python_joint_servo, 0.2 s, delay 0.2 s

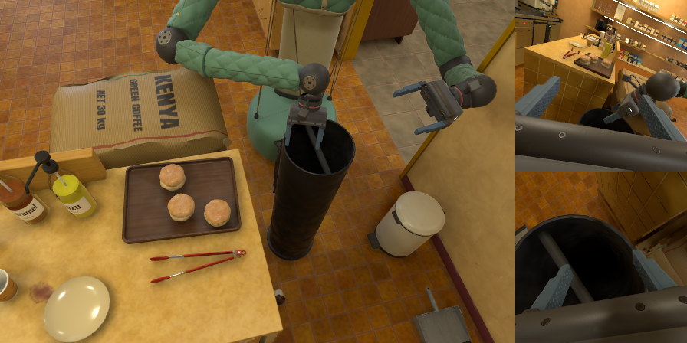R joints 59 21 -74 109 -140 94 70, 728 91 849, 41 5 -91, 12 -99 0, 85. L joints 9 41 7 118 -77 54 -34, 709 340 1057, 54 -84 -7, -83 -55 14, 110. Torso joints 659. Camera 1423 85 1744, -52 -10 -85, -25 97 4
right.servo_j([1.038, 0.366, -1.291, 1.895, -2.445, 1.641, 1.227])
right.gripper.move(0.085)
left.servo_j([0.162, 0.720, 0.126, 2.065, -1.347, 0.949, -0.596])
left.gripper.move(0.110)
torso.move(0.659)

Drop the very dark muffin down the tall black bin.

right.servo_j([1.097, 0.370, -1.234, 1.945, -2.367, 1.724, 1.228])
